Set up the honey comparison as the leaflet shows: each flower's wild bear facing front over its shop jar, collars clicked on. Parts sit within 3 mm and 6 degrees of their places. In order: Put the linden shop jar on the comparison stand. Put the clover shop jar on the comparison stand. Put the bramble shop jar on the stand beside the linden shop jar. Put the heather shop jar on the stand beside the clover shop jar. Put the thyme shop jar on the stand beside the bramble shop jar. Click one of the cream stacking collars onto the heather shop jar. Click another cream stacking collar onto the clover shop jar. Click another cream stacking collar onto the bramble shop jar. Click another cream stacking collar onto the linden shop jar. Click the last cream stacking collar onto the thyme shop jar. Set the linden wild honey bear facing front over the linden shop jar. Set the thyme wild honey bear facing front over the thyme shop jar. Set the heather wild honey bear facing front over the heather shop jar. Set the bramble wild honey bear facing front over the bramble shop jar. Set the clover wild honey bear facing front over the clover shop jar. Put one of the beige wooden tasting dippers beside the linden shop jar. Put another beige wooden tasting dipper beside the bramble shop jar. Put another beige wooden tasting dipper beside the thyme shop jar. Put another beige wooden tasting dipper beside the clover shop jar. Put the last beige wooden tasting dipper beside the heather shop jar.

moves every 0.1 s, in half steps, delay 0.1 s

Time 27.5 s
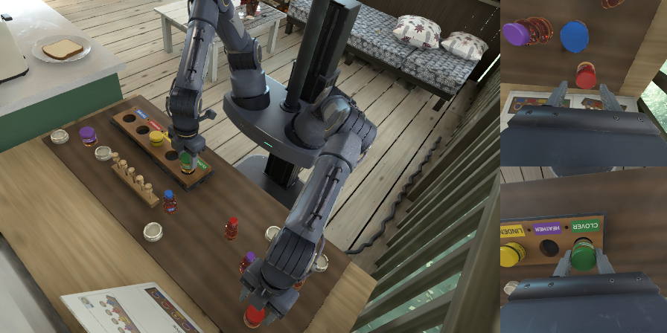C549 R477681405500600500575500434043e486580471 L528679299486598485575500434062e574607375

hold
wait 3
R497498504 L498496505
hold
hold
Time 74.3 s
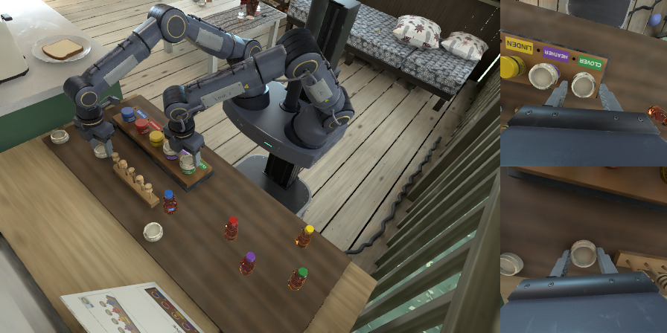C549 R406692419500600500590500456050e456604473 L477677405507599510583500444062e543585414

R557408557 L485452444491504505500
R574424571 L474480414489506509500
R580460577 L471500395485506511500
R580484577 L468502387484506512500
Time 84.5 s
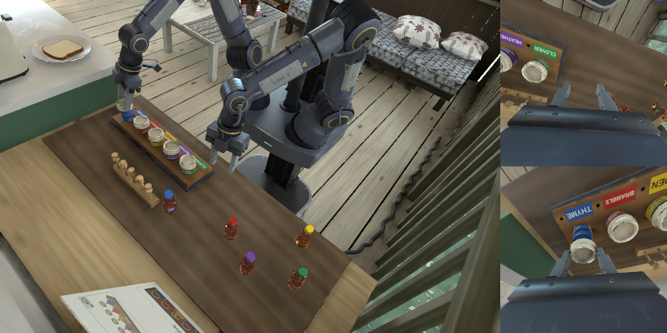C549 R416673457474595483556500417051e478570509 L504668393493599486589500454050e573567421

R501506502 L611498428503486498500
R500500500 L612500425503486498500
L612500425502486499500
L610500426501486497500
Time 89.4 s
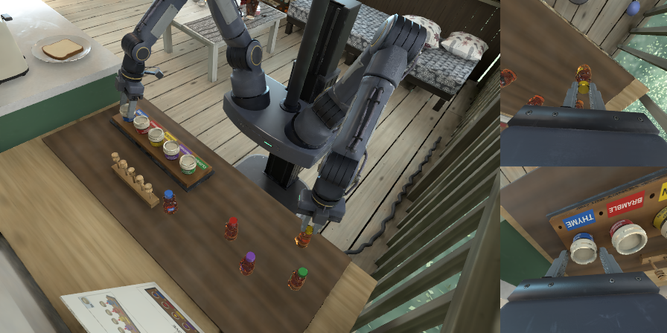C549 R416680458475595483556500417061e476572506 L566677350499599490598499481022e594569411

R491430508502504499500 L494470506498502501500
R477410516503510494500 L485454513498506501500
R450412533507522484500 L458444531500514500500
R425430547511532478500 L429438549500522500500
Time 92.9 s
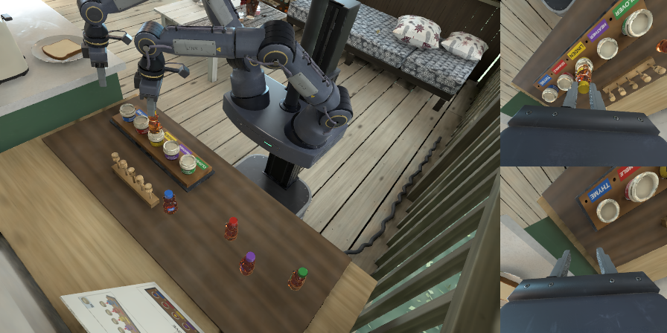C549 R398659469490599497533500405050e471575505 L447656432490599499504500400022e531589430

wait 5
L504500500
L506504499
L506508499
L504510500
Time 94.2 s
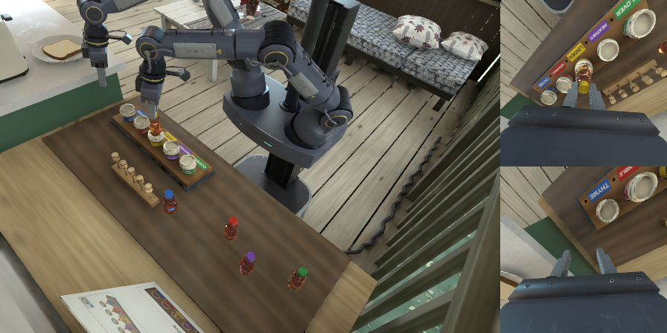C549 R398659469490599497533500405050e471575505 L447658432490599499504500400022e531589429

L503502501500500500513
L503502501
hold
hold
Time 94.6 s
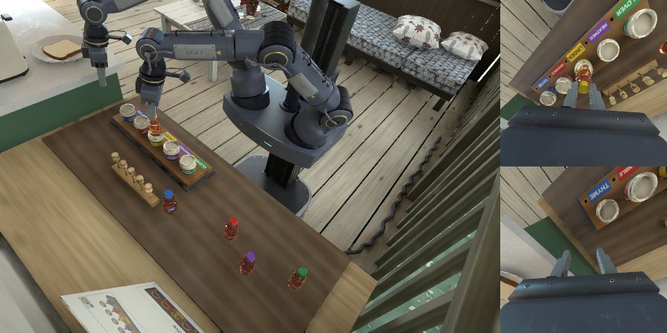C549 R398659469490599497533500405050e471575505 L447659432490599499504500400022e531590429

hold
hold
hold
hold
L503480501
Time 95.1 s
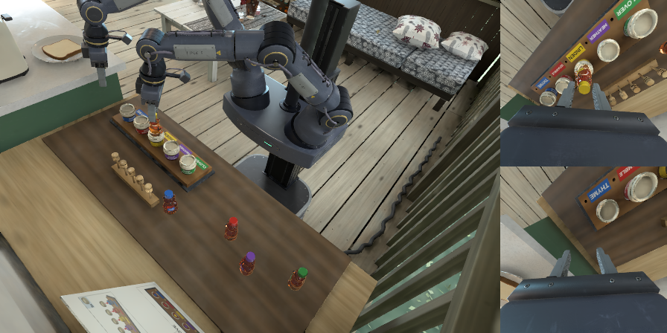C549 R398659469490599497533500405050e471575505 L447660432490599499504500400035e531590429

R504498500 L503462498
R509498492 L510454490500496500500
R519498480 L521462477500488500516
R539498451 L543476446502472499500
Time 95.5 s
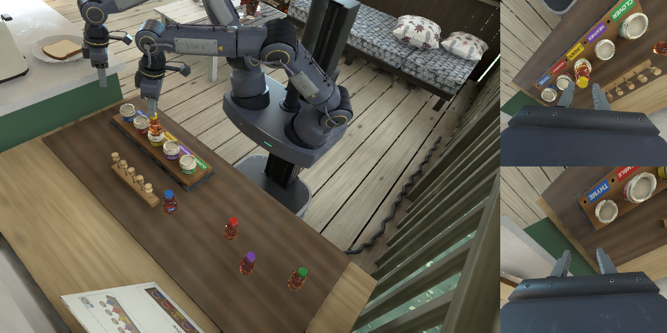C549 R399659469490599497532500405050e471575505 L448654431490599499505500400035e532588430

R558498424 L566490417501458497500
R575496398 L582496397501448497500
R581498392 L585498395501446497500
R582498389 L586498392501444497500
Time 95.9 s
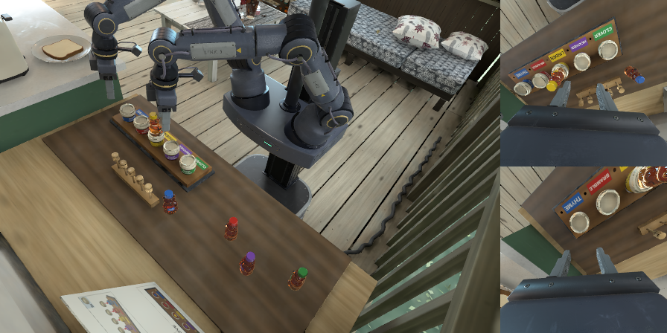C549 R411659451490599497533500405050e474573500 L461651414492600497536500407051e542582424

R580498390 L587500389501444497500
R582498389 L587498389503442496500
R586498387 L588498388503442496500
R582498389 L586498392502444496500
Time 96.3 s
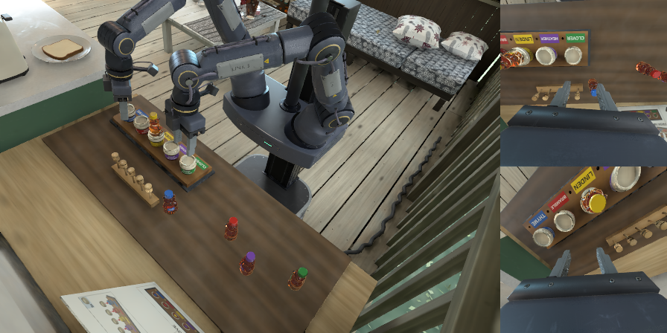C549 R428659428490599497532501405050e479574490 L479651391495600496570500429051e554577417

R582498389 L588500391502444499500
R582498389 L586506392502444499500
R582498389 L587514394502444499500
R583500387 L586526392503442498500
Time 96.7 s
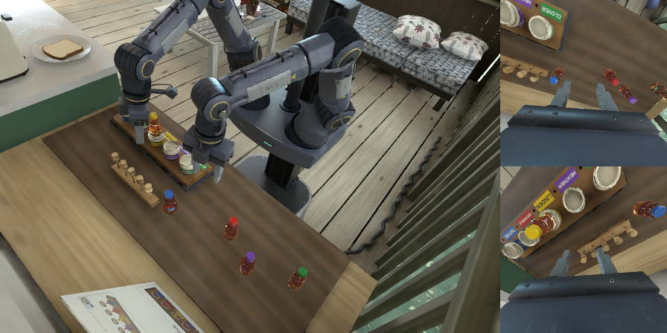C549 R444658405490599497532501405050e485578476 L496652368498600496592500462051e562575411

R582502389 L586536392503442498500
R582510389 L585548390502442499500
R575524398 L582552394502444499500
R565546415 L581552399502446499500
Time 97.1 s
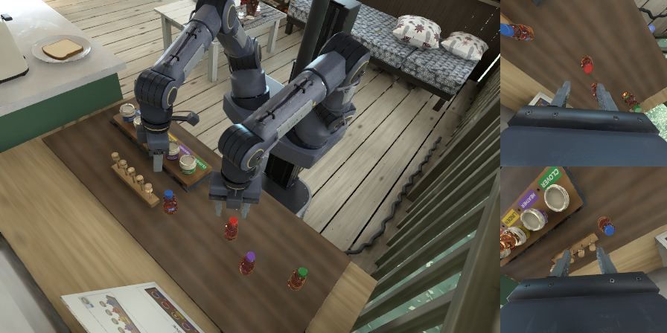C549 R461660382490599497532501405050e491587460 L513661345500600498600500502051e565579403

R544560440 L569548415503454501500
R521550472 L546538444500470500500
R508532491 L526528469498482501500
R499510503 L507514492
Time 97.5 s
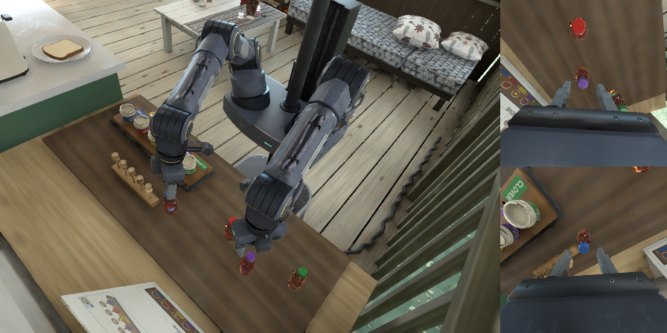C549 R469670371490599498532501405050e496599448 L526670330500600501596499529051e565587394

L502506499
hold
hold
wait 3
R498500505 L498496505
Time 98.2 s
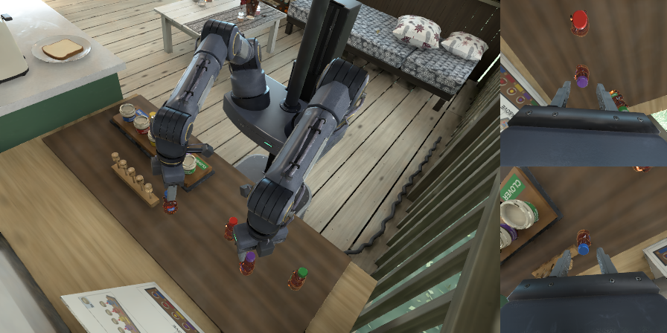C549 R469671371490599497533500405050e495599448 L526672328500600500595500532051e565588393

R497500506
hold
L499498503
hold
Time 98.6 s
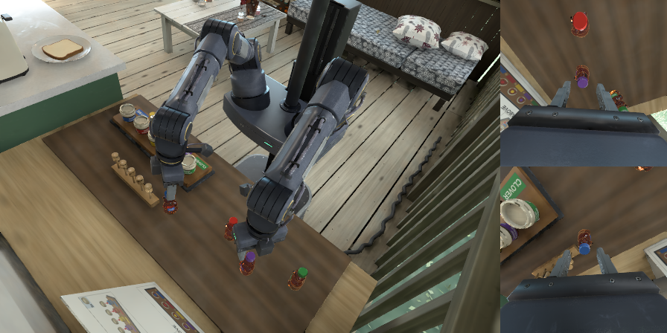C549 R469672371490599497532500405050e495599448 L526672329500600500595500532051e565587393

R501498502500500500488
R498506501
R496518500
R494522501
R497522502
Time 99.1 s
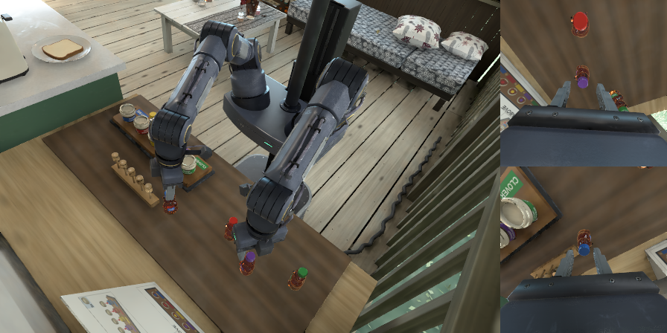C549 R468674371490599497532500405038e495600447 L526672329500600500595500532051e565588393

R499514503
R501508502
hold
hold
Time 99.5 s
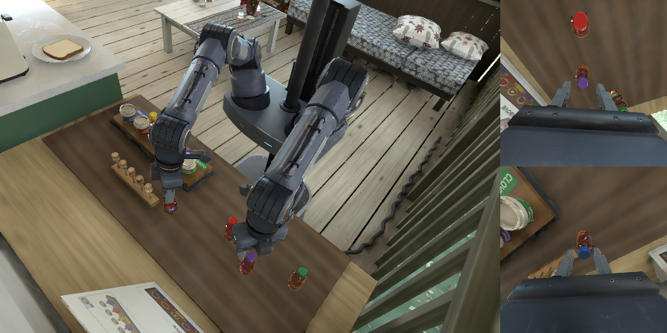C549 R468677371490599497532501405038e495601447 L526672329500600500595500532051e565588393

R499498503498500501478
hold
hold
hold
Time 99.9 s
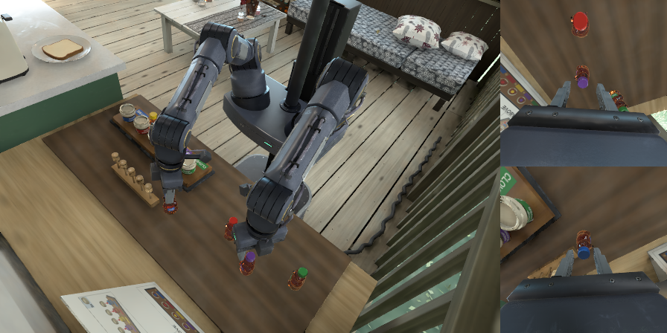C549 R468677371490599497533500405037e495601447 L526672329500600500595500532051e565588393

hold
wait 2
R500498504500500500494
hold
hold
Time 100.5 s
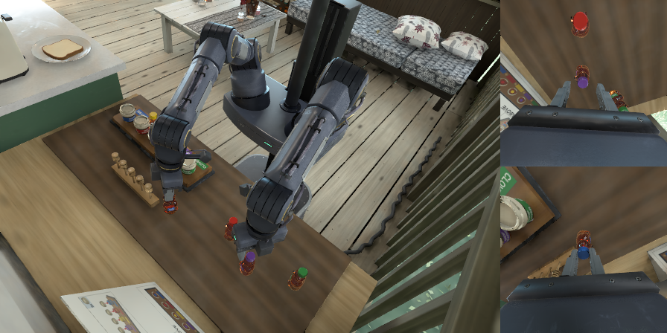C549 R468677371490599497533500405022e495601447 L526672329500600500595500532051e565588393

hold
R501494502
R501486502
R501470502
R499454503
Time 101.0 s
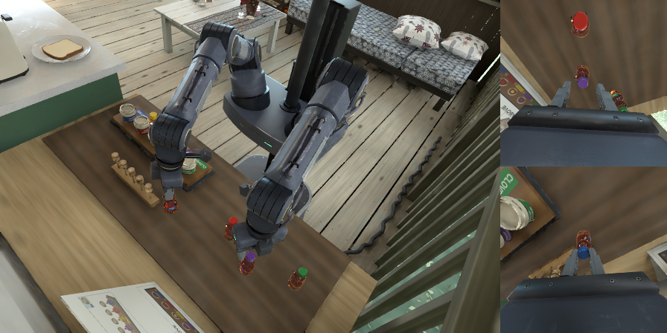C549 R468675371490599497532500405022e495601447 L526672329500600500595500532051e565588393

R499442503
R500438504
R498438508500496500500
R490436519500490500500
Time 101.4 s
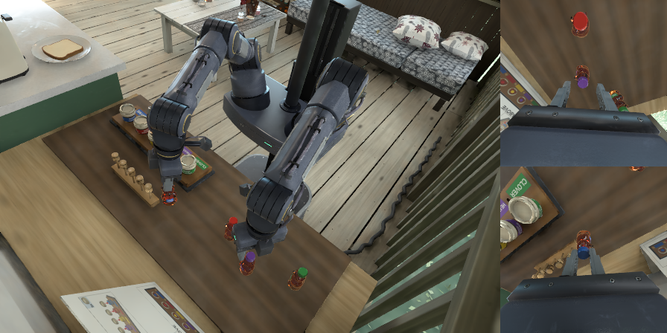C549 R468664371490599497533500405022e495598448 L526672329500600500595500532051e565588393

R474438547500472500500
R457438575500452500500
R442436601499434498500
R437436612502426499500
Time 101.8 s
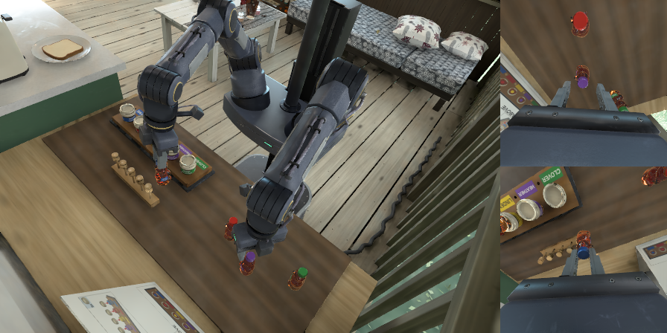C549 R462651381491599494555500416022e492589457 L526672329500600500595500532051e565588393

R433438618502422499500
R433444618500420500500
R433460621500420500500
R433474621500420500500
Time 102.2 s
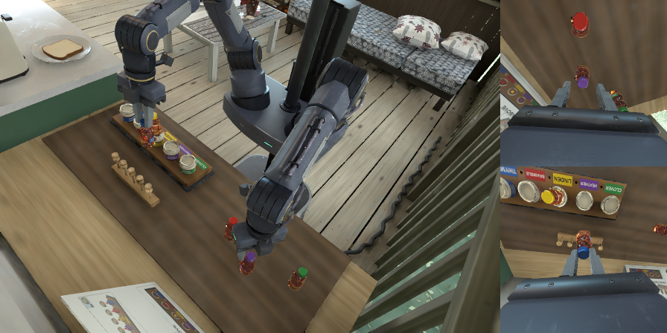C549 R450641402495599490587500451022e483576480 L526672329500600500595500532051e565588393

R437488616502422499500
R434496620502420499500
R434502620500420500500
R435506617500420500500
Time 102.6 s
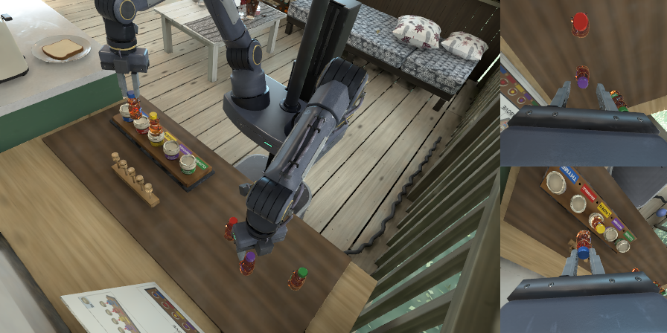C549 R434638429502599489599500513022e477572499 L526672329500600500595500532051e565588393

R435526617500420500500
R439552612500424500500
R453570591501440502500
R467574567501458502500e482510508
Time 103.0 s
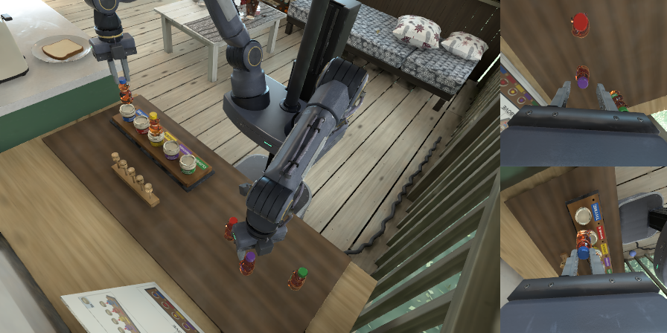C549 R422643450507599491582500557022e473573511 L526672329500600500595500532051e565588393

R484554532501478502500
R493532513500490500500
R501510502
R503502501
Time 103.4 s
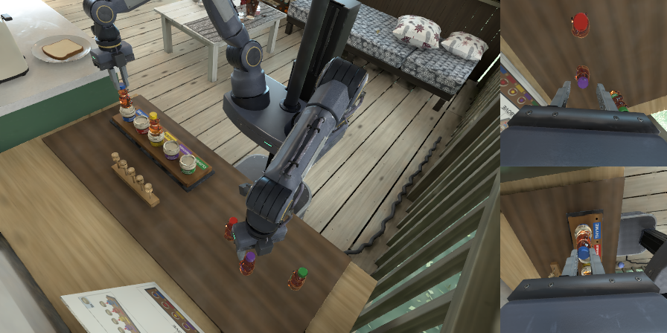C549 R417656459508599493568500573022e470574512 L526672329500600500595500532051e565588393

hold
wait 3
R503498498
hold
hold
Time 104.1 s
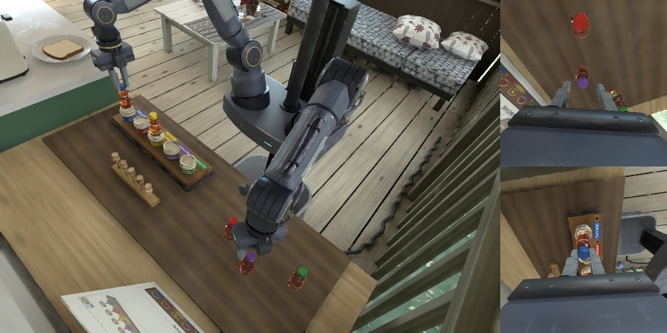C549 R418656458508599492568500573022e470575512 L526671329500600500595500532051e565588393

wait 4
L501502502500500500488
R503500501 L501506502
R503502501 L500510500
R503502501 L500510500
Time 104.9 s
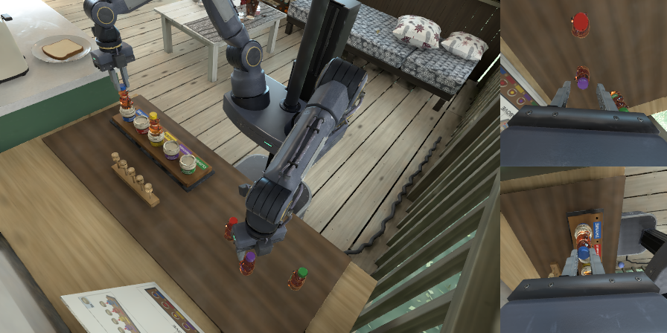C549 R418656458508599492568500573022e470575512 L526672329500600500595500532051e565588393

R501502502 L498510501
R501504502 L499510503
R503506501 L501512502
R503508501 L503512501
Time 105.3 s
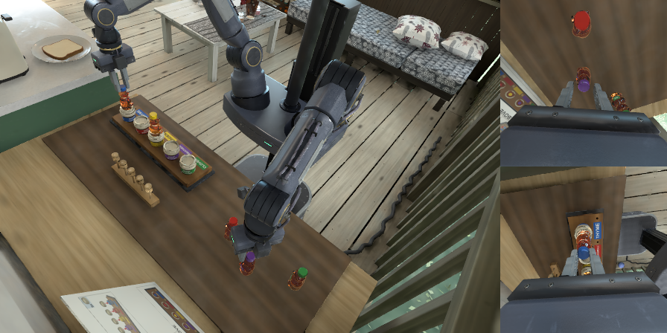C549 R418657458508599493568500573022e470575512 L525675329500600500595500532039e564589392

R501508502 L503510501
R501506502 L501506502
R501504502 L501504502
R503502501
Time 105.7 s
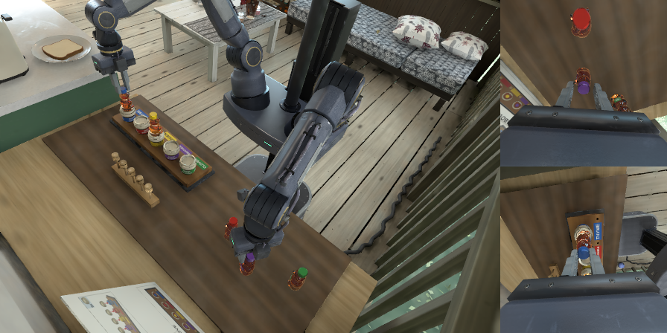C549 R418659458508599493568500573022e469575511 L525677329500600500595500532039e564589391

hold
hold
R501498502 L502498499500500500478
hold
R501500502 L501500502
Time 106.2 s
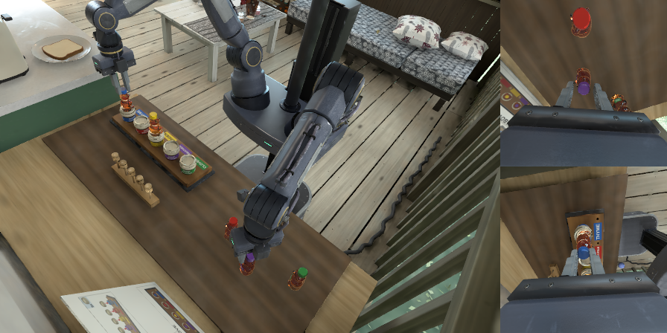C549 R418659458508599493568500573022e469575511 L525677329500600500595500532039e564590391

hold
hold
hold
R503500501500500500513
L503498501500500500493
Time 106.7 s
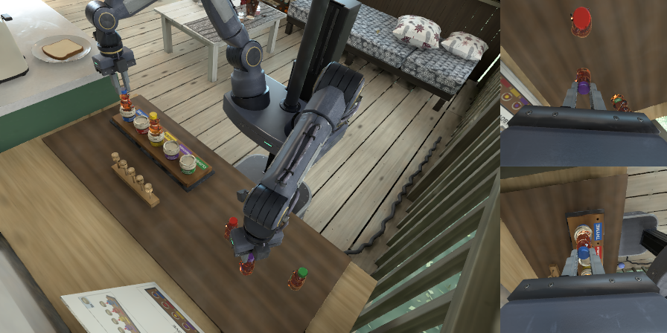C549 R418660458508599492568500573022e469575511 L525677329500600500595500532022e564590391

L503498501500500500504
R501500502
L501498502
hold
hold
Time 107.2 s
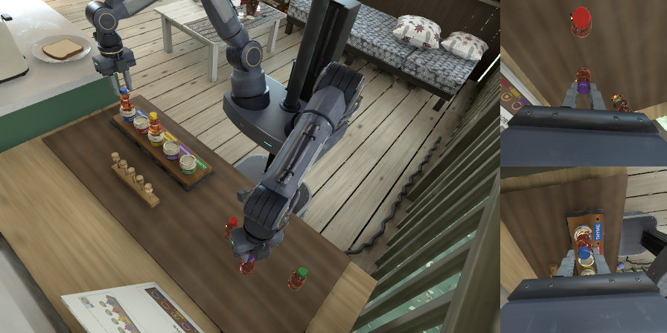C549 R418660458508599492568500573035e469575511 L525677329500600500595500532022e564590391

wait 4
L503498501
L504500500
hold
hold
R503496501 L503496501
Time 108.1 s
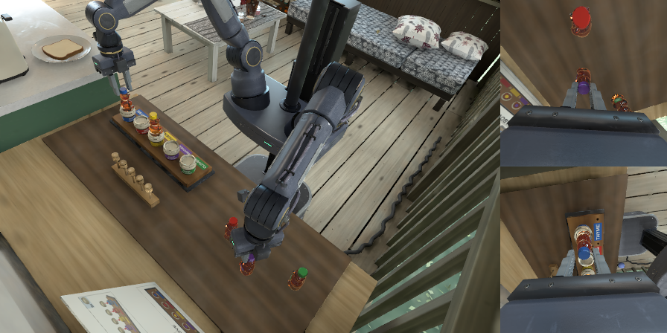C549 R418660458508599492568500573035e469575511 L526677329500600500595500532022e564590391

R503480501 L503480501
R502460499500500500516 L501460502
R503440494496504497500 L499428503
R510432485494510494500 L495406507500506500500
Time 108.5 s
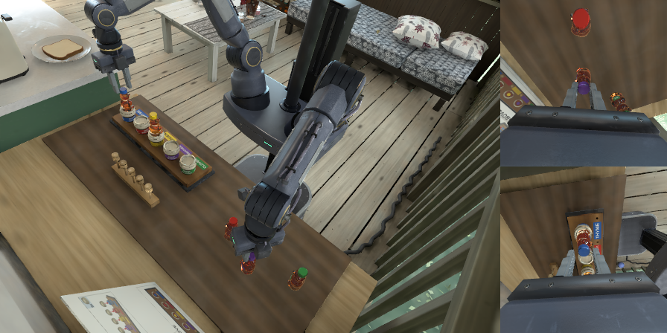C549 R418657458508599493568500573035e470575512 L526675329500600500595500532022e564589392

R516450471487520489500 L482394526500522500500
R520478459482526485500 L465404552500542500500
R519496457482526485500 L443430583500568500500
R517498465484522488500 L427460603500586500500
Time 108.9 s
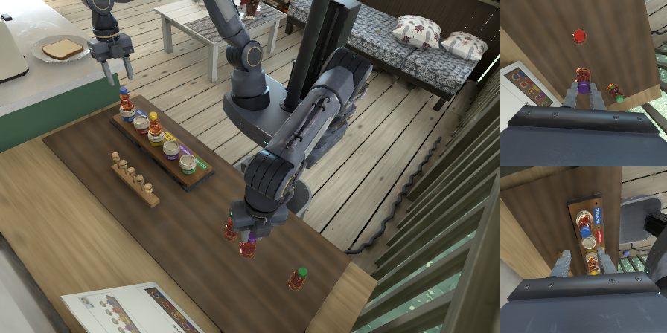C549 R420647454512598485575500566050e471574513 L523657332500600500597500523022e566583397

R510500481489514492500 L424484614502596499500
R504502495 L424494614502596499500
R502502499 L419498617500598500500
L419498617500598500500
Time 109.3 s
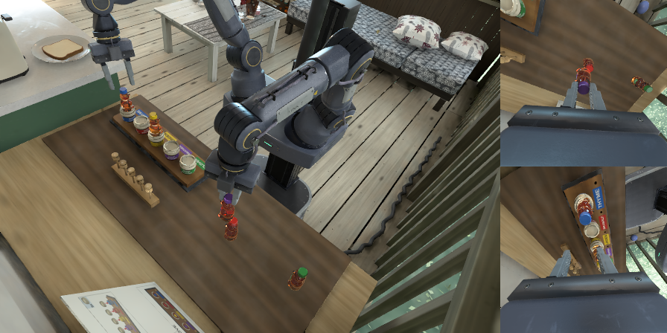C549 R423647448517595474583500555051e471574513 L507650355500600500589499455022e566577405

L421498616501598502500
L421500616501598502500
L423500612500596500500
L421500616500598500500
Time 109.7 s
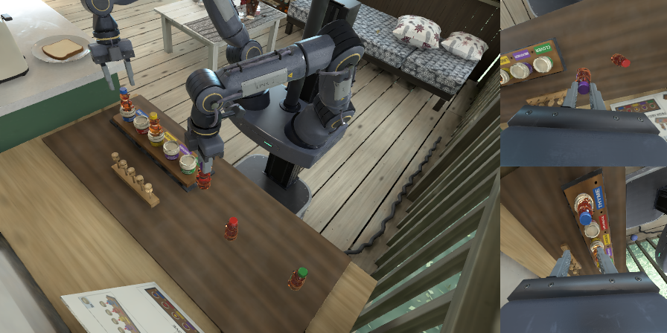C549 R422647447517595474583500555051e471574513 L490649379500600499539500408022e561576410

L422498613500596500500
L422502613501596502500
L425510611500594500500
L431520601500586500500
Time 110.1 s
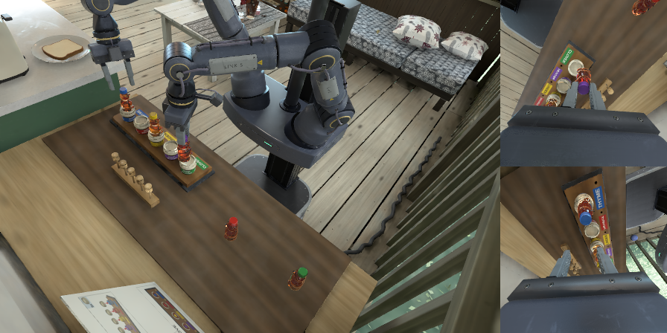C549 R422647447517595474583500556051e471574513 L473650402500600500472500404022e551580414

L452526573501562502500
L472526541501536502500
L491516517
L498510505500504500500
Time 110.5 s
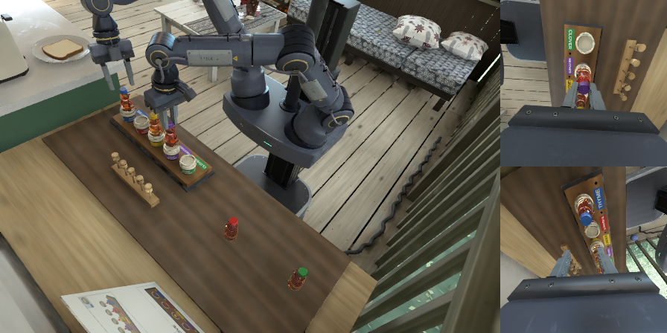C549 R422647448517595474583500556051e471574513 L462655418500600500431500427022e541585418

hold
hold
hold
hold
hold
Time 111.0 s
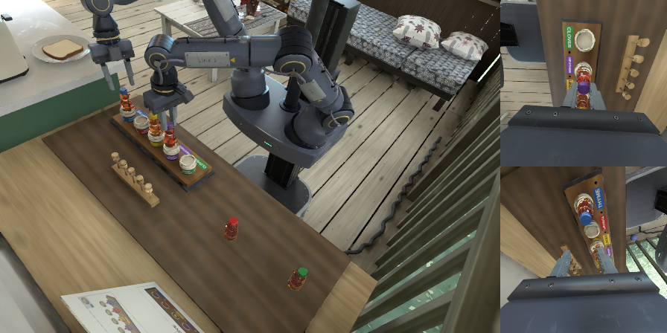C549 R422647448517595474583500556051e471574513 L462656419500600500430500428022e540586418

L506498499
hold
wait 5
L503500501
L503504501500502500500
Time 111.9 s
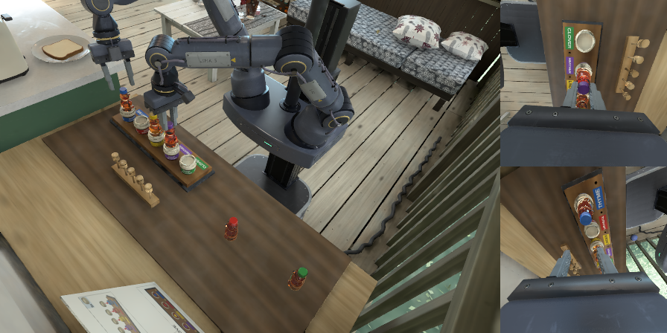C549 R422647448517595474583500556051e471574513 L462656419500600500430500428022e540586418

L501508502
L503508501
L503510501
L503508501
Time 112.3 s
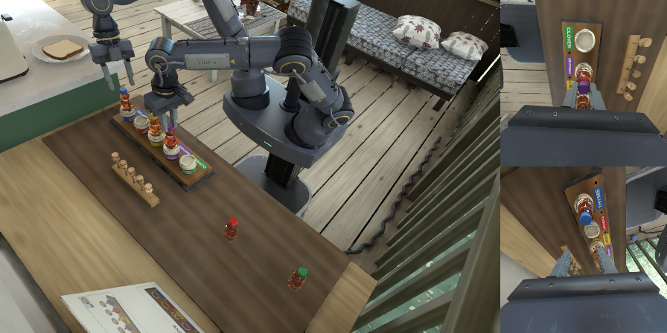C549 R422647448517595474583500556051e471574513 L462658419500600500430500429022e540586418

L503508501
L503504501
L504502500500500500512
L503500501
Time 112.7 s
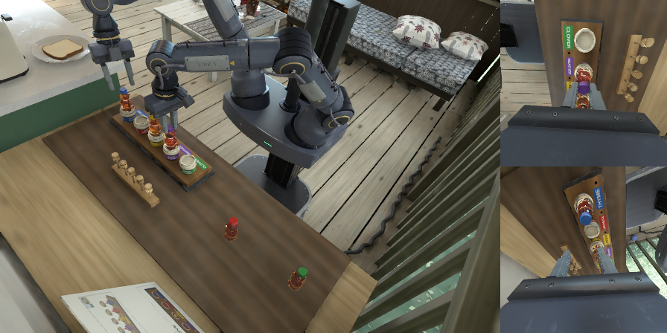C549 R422647448517595474583500556051e471574513 L462660419500600500430500429022e539587417

L502500499
hold
hold
hold
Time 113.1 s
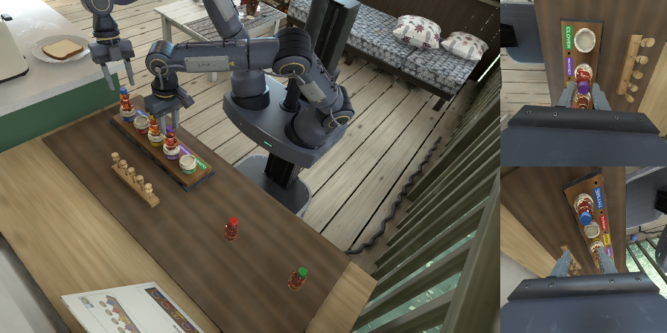C549 R422647448517595474583500556051e471574513 L462660419500600500430500429034e539587417

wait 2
L503480501
L504462500
L512454493501494502500
R504498500 L523462480500484500516
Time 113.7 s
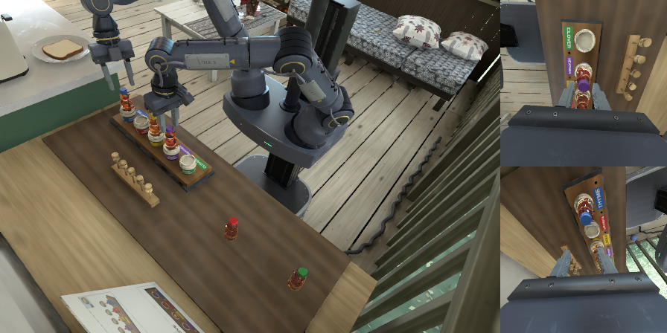C549 R422647448517595474583500556051e471574513 L462657419500600500430500429034e540586418

R511498491 L547476453500468500500
R521498481 L571490430500452500500
R546498456 L589498413500440500500
R568498434 L593500408500436500500
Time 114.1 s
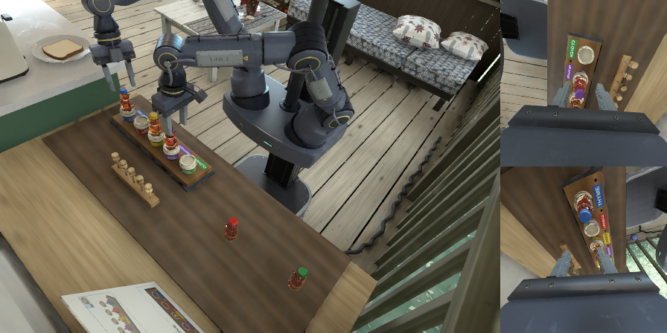C549 R424647446517595474583500556051e471574512 L470652410500600500446500416050e548581415

R587500414 L594498406500434500500
R594504406 L594498406500434500500
R600508400 L597498406500432500500
R600512400 L596498405500432500500
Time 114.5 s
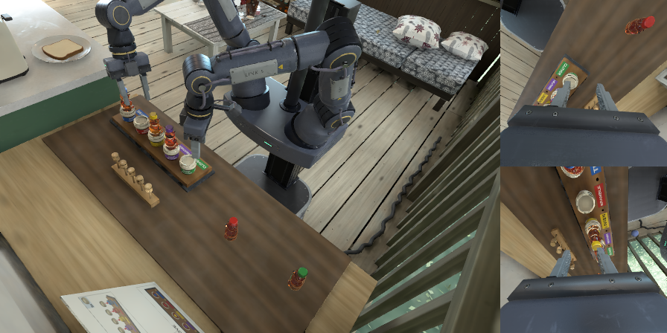C549 R440648430517595474583500556051e474573507 L489652391500600500490500400050e563575411

R599518403 L595498407500434500500
R599522403 L596498405500434500500
R597526404 L594498406499434498500
R598528401 L594500406499434498500
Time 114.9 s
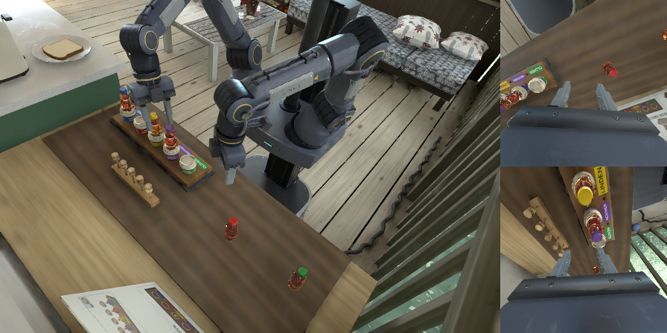C549 R460651409517595475583500555051e476574495 L509652371499600500537500407050e575572409

R598532401 L595506407500434500500
R598532401 L596512405500432500500
R596532405 L592522407500434500500
R596532405 L591534409499434498500
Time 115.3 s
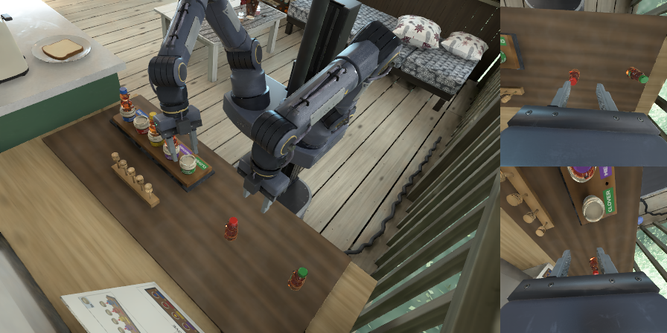C549 R480658388517595475583500556051e480579477 L528653351500600500576500435050e581573406

R597534404 L593544408499434498500
R597532404 L593552408499434498500
R592528407498500501500 L587552414500440500500
R586524412 L576548427498446501500
